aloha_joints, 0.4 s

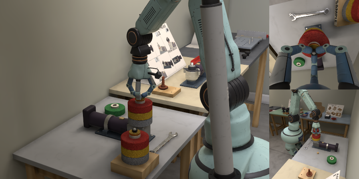R joints 16 4 126 4 42 -68, 334 -98 190, 1 0 -100, 65 76 0, 12, tips 0 -14 132, 12 7 131, -12 8 131. Torso joints 267. Base. Camera -313 1078 747, 46 -81 -36, -87 -49 -2
[0.282, 0.063, 2.198, 0.063, 0.736, -1.194, 0.09, 0.000, -0.014, 0.132, 0.012, 0.007, 0.131, -0.012, 0.008, 0.131, 0.267, 0.000, 0.000, 0.000]

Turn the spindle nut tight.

[0.288, 0.060, 2.200, 0.075, 0.735, -0.314, 0.00, 0.000, -0.010, 0.129, 0.005, 0.003, 0.126, -0.006, 0.003, 0.127, 0.267, 0.000, 0.000, 0.000]
